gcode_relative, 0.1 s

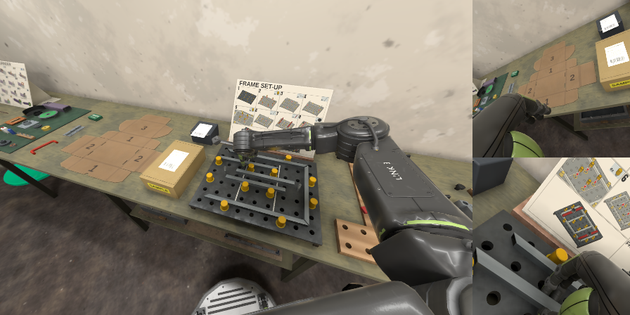R 577 -135 875, 0 0 -100, 90 -44 0, 10, tips 16 34 124, 23 60 125, 6 60 125, -10 40 64, -21 40 58. L 303 432 1179, 0 0 -100, -100 0 0, 96, tips 15 12 123, 21 -106 124, 4 -106 125, -13 -107 122, -28 -104 102. Base. Head -10 45. Camera 102 -12 1390, 70 -13 -71, -18 -98 0

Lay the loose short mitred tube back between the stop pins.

T1 G91 G1 X0.3 Y-0.1 Z3.0 A0.0 B0.0 C0.0 S0.0
T1 M100 (index) 0.5 -1.3 -0.4
T1 M100 (ring) 0.1 0.4 -1.7
